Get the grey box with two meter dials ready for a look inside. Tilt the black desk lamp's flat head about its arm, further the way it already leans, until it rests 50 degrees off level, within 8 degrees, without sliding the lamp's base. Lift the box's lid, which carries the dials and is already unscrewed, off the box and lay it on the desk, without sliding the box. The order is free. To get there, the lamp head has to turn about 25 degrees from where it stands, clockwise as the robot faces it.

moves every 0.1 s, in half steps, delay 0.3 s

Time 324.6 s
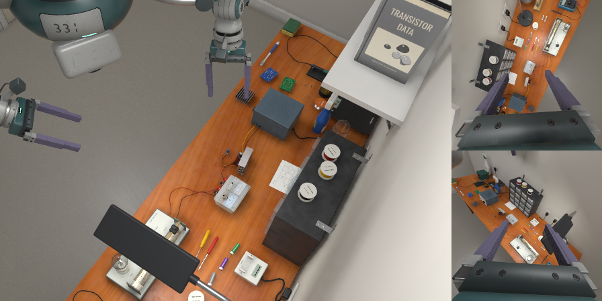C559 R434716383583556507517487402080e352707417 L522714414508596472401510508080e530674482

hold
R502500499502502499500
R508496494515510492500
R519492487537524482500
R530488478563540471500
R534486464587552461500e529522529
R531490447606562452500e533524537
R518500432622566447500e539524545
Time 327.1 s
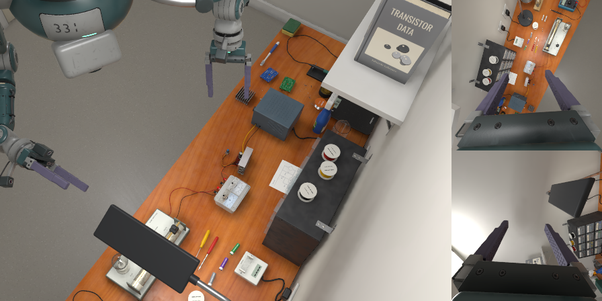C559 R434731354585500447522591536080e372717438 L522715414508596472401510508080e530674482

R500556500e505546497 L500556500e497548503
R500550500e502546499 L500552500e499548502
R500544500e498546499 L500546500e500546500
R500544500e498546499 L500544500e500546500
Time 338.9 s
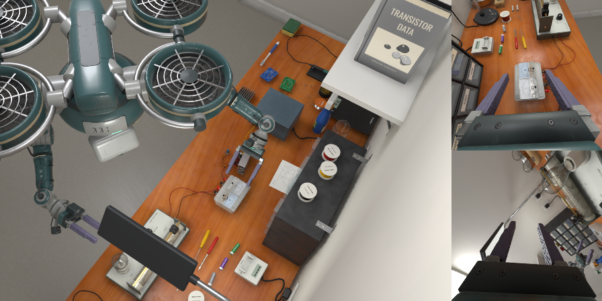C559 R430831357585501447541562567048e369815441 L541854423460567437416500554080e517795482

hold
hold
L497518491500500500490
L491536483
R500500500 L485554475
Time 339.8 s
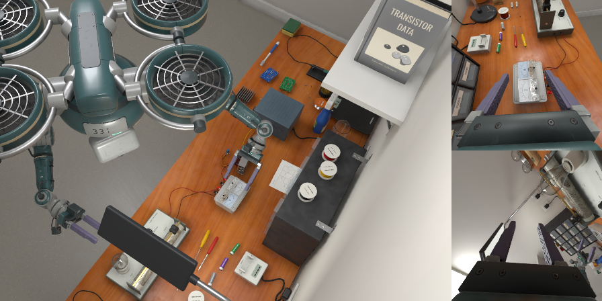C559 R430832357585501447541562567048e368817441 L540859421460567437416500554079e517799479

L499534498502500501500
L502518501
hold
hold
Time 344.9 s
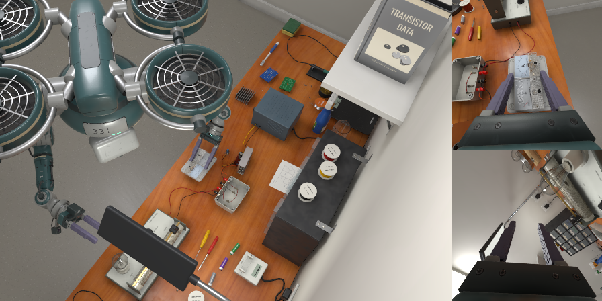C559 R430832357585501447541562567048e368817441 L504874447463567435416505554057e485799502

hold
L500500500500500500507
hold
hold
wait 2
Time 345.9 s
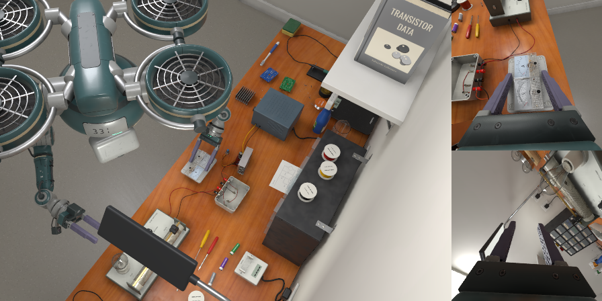C559 R430832357585501447541562567048e368817441 L504876447463567436416505554064e486800501

L502500501502498501500
L502500501501498502500
L500500500501496502500
hold
L500500500501498502500
L500500500501498502500
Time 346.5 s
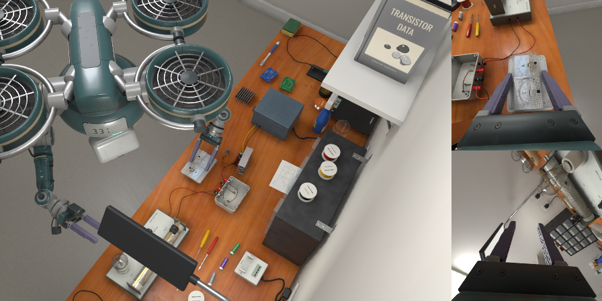C559 R430832357585501447541562567048e368817441 L504876447463567436415504553064e486800501

L500498500501498502500
L501486502501498502500e493496504
L505470510500498500510
L511448518500500500500
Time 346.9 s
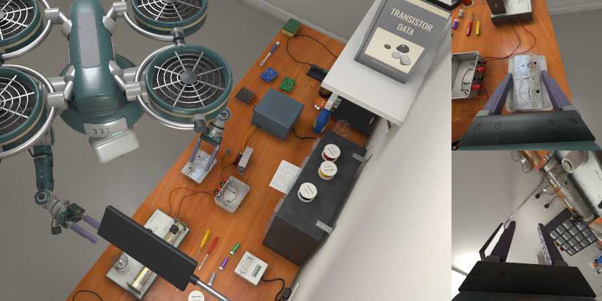C559 R430832357585501447541562567048e368817441 L504876447463567436414502552064e486800501

L515430525
L517424528e490470526
L517428528e481484515
L514442523e482496505
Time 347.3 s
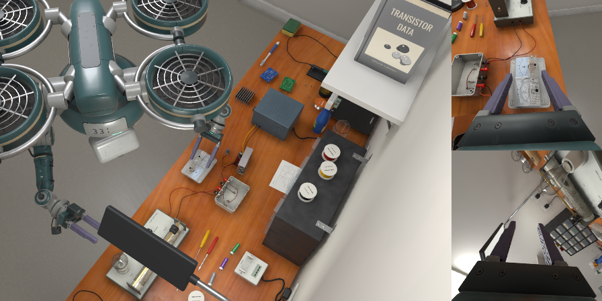C559 R430832357585501447541562567048e368817441 L505870449463567436414502551064e485798504

L511458518e487502500
L506478508e492504498
L501492502
hold
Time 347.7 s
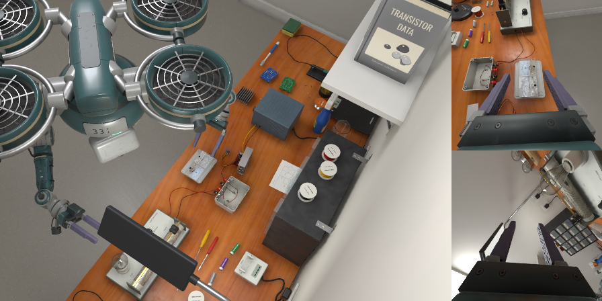C559 R430832357585501447541562567048e368817441 L509856455463567436414501551074e482793508

hold
hold
hold
hold
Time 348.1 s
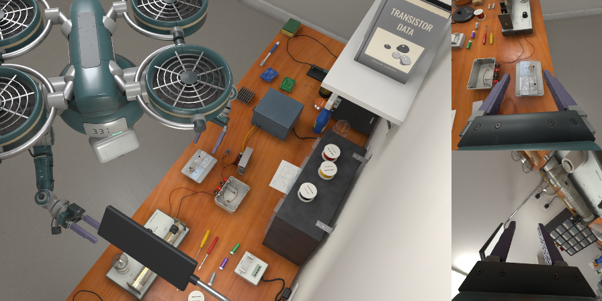C559 R430832357585501447541562567048e368817441 L509853456463567436414501551074e481793507

hold
hold
hold
hold
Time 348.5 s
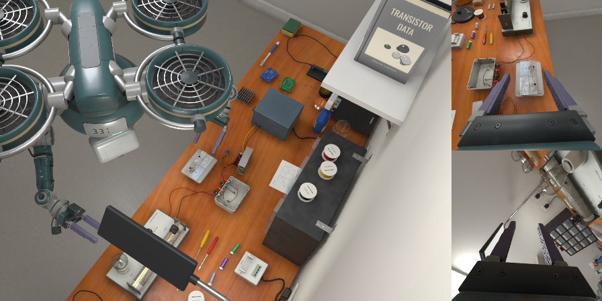C559 R430832357585501447541562567048e368817441 L509853456463567436414501551074e481793507

hold
hold
hold
hold
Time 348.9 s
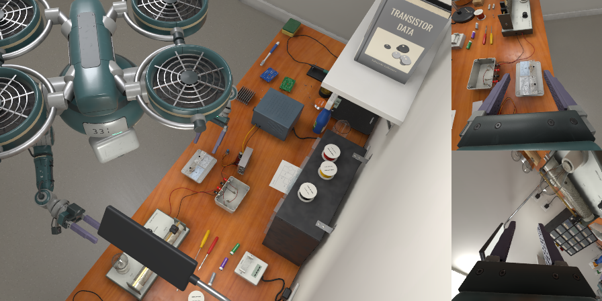C559 R430832357585501447541562567048e368817441 L509853456463567436414501551074e481793507

done
